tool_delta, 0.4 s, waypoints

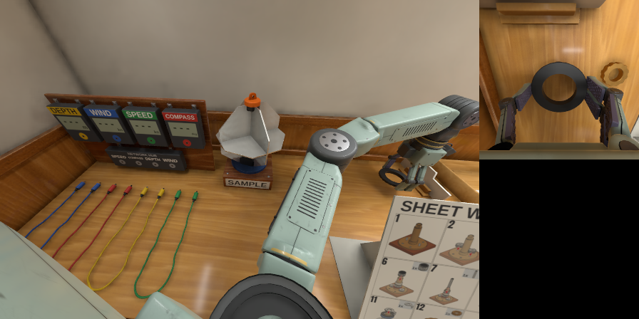R 556 430 382, 2 100 0, -11 0 -99, 90. Base. Camera 1339, 0 67 74, 100 0 0

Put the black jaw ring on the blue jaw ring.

R512553415499509500494 B500500500
